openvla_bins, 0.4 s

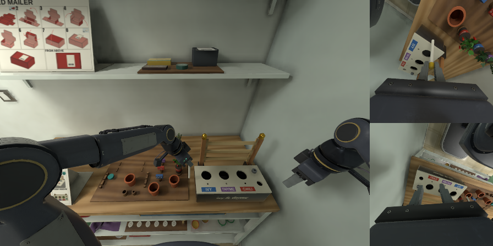R 355 187 405, -7 71 70, -90 26 -35, 41. L 20 184 573, 44 64 63, -49 -41 77, 13. Base. Camera 721, 0 -81 -59

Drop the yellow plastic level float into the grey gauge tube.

128 128 128 128 128 128 96 213 118 128 129 129 135 0 128 128 128
